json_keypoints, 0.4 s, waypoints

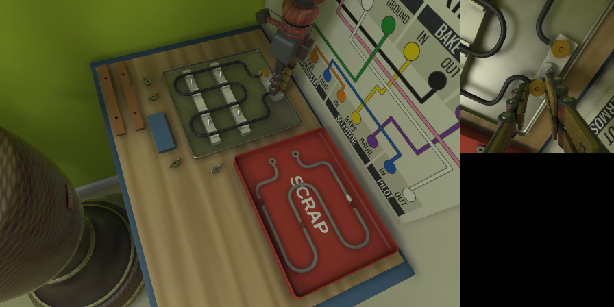R 776 120 65, 1 0 -100, 80 59 0, 24. Camera 473 -305 651, 19 41 -89, 95 -30 7
{"arm": {"points": [774.8, 120.6, 185.0, 758.1, 107.3, 65.0, 793.2, 133.2, 65.1]}}

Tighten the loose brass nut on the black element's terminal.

{"arm": {"points": [774.0, 120.7, 185.3, 759.9, 109.4, 65.2, 789.8, 131.3, 65.4]}}
